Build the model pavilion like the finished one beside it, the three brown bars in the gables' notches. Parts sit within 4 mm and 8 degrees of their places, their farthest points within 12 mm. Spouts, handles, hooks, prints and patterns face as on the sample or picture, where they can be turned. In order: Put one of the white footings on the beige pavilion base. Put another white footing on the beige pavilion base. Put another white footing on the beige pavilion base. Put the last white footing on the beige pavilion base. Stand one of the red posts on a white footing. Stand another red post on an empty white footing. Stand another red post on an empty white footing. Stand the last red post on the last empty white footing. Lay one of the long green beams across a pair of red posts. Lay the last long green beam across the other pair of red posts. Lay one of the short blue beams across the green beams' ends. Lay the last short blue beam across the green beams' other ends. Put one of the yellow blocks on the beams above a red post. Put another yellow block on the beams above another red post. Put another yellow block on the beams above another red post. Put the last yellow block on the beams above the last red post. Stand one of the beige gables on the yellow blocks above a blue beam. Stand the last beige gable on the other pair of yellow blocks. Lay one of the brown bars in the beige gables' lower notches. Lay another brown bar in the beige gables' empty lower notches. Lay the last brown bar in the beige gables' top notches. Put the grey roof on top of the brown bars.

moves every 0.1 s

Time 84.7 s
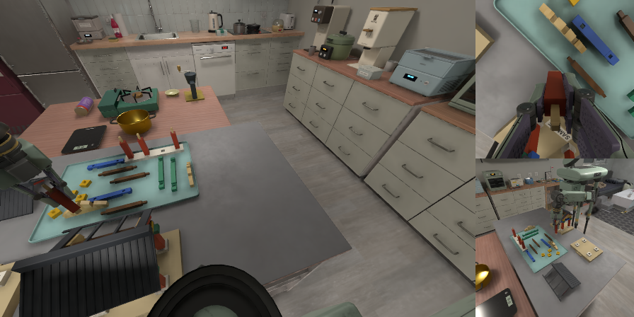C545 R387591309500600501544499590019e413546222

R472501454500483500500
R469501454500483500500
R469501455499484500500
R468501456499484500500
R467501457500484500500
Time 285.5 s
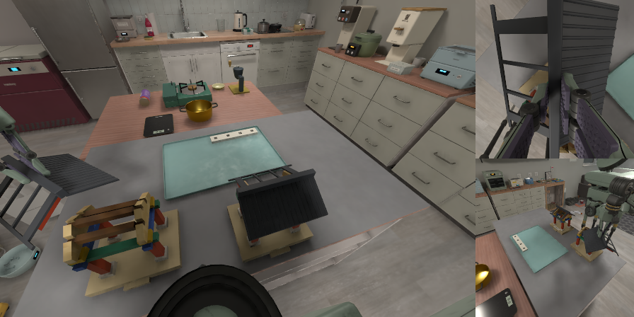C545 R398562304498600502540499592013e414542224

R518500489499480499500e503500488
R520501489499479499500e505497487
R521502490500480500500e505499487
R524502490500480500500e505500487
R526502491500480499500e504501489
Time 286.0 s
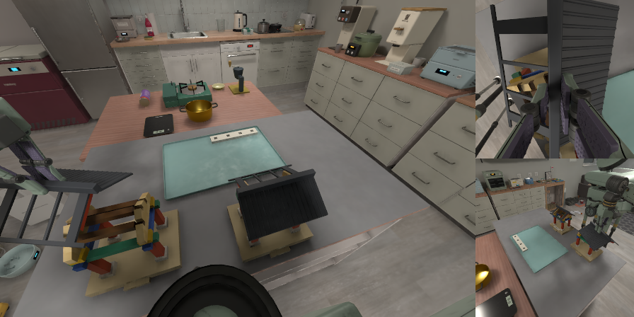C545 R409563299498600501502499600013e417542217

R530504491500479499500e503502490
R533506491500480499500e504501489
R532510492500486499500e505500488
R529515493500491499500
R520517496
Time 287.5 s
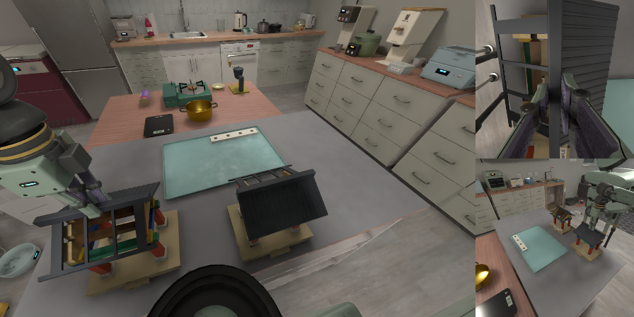C545 R429575293500600499471500596013e421542208

R500505500
R500504500
R500504500
R500504500
R499505500
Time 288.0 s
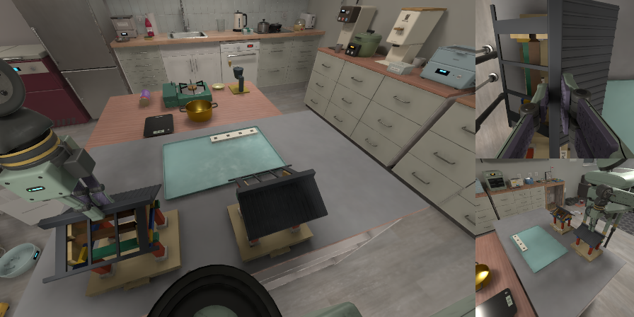C545 R429577293500600500471500596013e420543208

hold
R500500500
hold
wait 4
R500500500500500500512
hold
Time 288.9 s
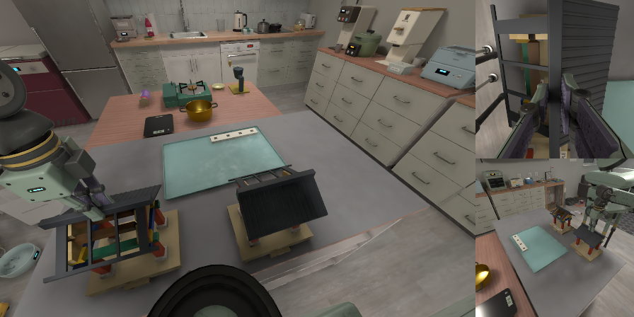C545 R428578294500600500471500596016e420543208

hold
hold
hold
R500494500
R500484500
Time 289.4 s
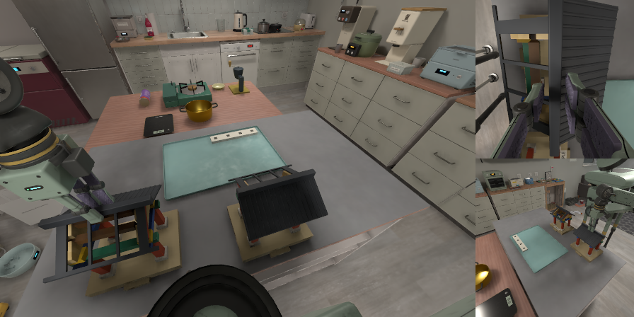C545 R429576293500600500471500596026e420543208

R500474500e498496508
R501467500e494499513
R500466500e493499516
R500469500e496496514
R500480500
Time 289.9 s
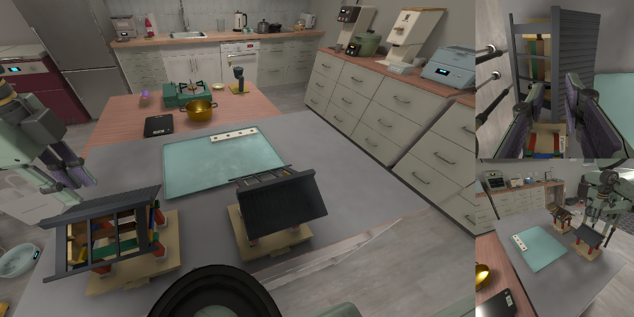C545 R429559294500600500471500596026e418541214

hold
hold
hold
hold
R500500500500500500540
R500500500500500500540
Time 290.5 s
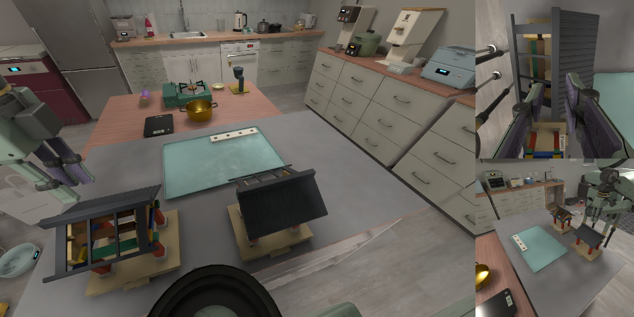C545 R429558293500600500471500596028e419540215

R500500500500500500540
R500500500500500500539
hold
hold
hold
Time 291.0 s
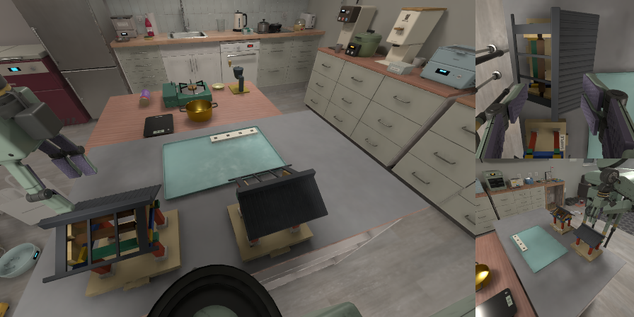C545 R429558293500600500471500596070e419540215

hold
hold
hold
hold
hold
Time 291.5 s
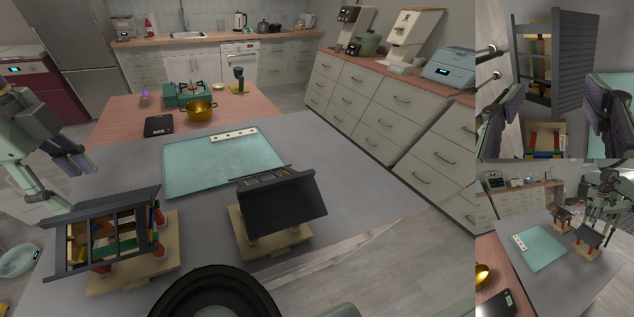C545 R429558293500600500471500596070e419540215

hold
hold
hold
hold
hold
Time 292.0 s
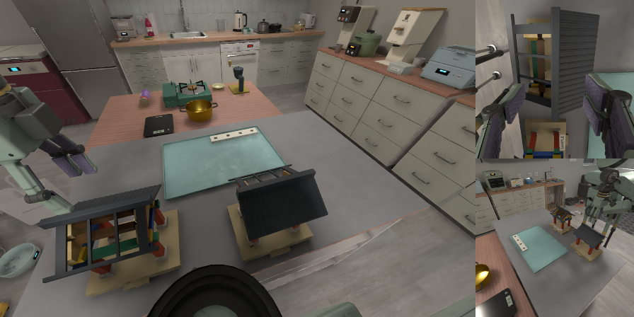C545 R429558293500600500471500596070e419540215

done
